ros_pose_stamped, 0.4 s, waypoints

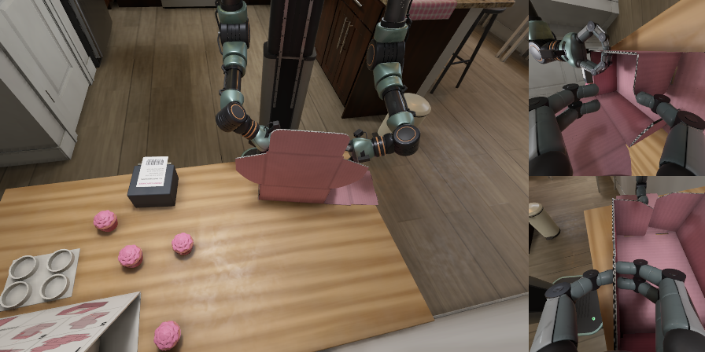R 335 -19 842, 3 79 -61, 100 -4 0, 0, tips 0 -9 128, 12 6 129, -12 6 129. L 390 88 886, -7 -88 -48, 7 47 -88, 47, tips 0 35 136, 12 -30 131, -12 -29 130. Base. Camera 913 -143 1506, -59 6 -81, 1 100 6
right_pose: {position: {x: 0.3348, y: -0.0192, z: 0.8420}, orientation: {x: -0.646, y: -0.623, z: -0.318, w: 0.304}}
right_gripper: {position: 0.0000}
right_thumb: {thumb_x: 0.0000, thumb_y: -0.0093, thumb_z: 0.1281}
right_index: {index_x: 0.0115, index_y: 0.0056, index_z: 0.1294}
right_middle: {middle_x: -0.0115, middle_y: 0.0058, middle_z: 0.1295}
left_pose: {position: {x: 0.3904, y: 0.0883, z: 0.8862}, orientation: {x: -0.049, y: -0.859, z: 0.510, w: 0.009}}
left_gripper: {position: 0.0473}
left_thumb: {thumb_x: 0.0000, thumb_y: 0.0349, thumb_z: 0.1357}
left_index: {index_x: 0.0115, index_y: -0.0301, index_z: 0.1310}
left_middle: {middle_x: -0.0115, middle_y: -0.0289, middle_z: 0.1304}
base: {forward: 0.0000, left: 0.0000, turn_left: 0.000}

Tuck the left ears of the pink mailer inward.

right_pose: {position: {x: 0.3327, y: -0.0202, z: 0.8374}, orientation: {x: -0.647, y: -0.624, z: -0.315, w: 0.306}}
right_thumb: {thumb_x: 0.0000, thumb_y: 0.0029, thumb_z: 0.1193}
right_index: {index_x: 0.0115, index_y: -0.0053, index_z: 0.1225}
right_middle: {middle_x: -0.0115, middle_y: -0.0061, middle_z: 0.1226}
left_pose: {position: {x: 0.3708, y: 0.0414, z: 0.8780}, orientation: {x: -0.062, y: -0.856, z: 0.514, w: 0.011}}
left_gripper: {position: 0.0264}
left_thumb: {thumb_x: 0.0000, thumb_y: 0.0212, thumb_z: 0.1278}
left_index: {index_x: 0.0115, index_y: -0.0194, index_z: 0.1276}
left_middle: {middle_x: -0.0115, middle_y: -0.0200, middle_z: 0.1274}
base: {forward: -0.0001, left: -0.0001, turn_left: 0.000}
